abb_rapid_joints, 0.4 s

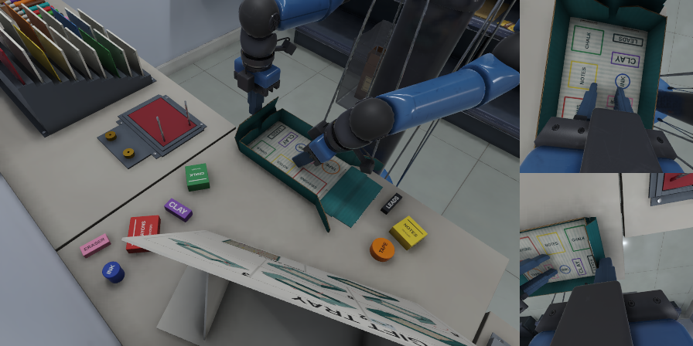R joints 1 -13 115 0 -102 3, 354 -218 880, 0 0 -100, -6 -100 0, 0. L joints -30 -3 89 28 -74 -70, 356 -64 819, -4 -50 -86, -100 9 -1, 34. Torso joints 771. Base. Camera 818 134 1384, -50 -35 -79, -62 79 4
T_ROB_R: MoveAbsJ [0.5,-12.6,114.7,-0.1,-102.1,3.1], vmax, fine, tool0;
T_ROB_R: g_MoveTo 0.0;
T_ROB_L: MoveAbsJ [-30.3,-3.1,89.1,28.3,-73.7,-70.0], vmax, fine, tool0;
T_ROB_L: g_MoveTo 33.9;
Set_torso [771.0];
Set_base [0.0,0.0,0.0];

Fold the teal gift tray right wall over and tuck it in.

T_ROB_R: MoveAbsJ [-1.0,-12.5,114.2,0.0,-101.7,4.6], vmax, fine, tool0;
T_ROB_R: g_MoveTo 40.0;
T_ROB_L: MoveAbsJ [-30.5,-3.1,88.1,28.2,-73.2,-70.1], vmax, fine, tool0;
T_ROB_L: g_MoveTo 34.3;
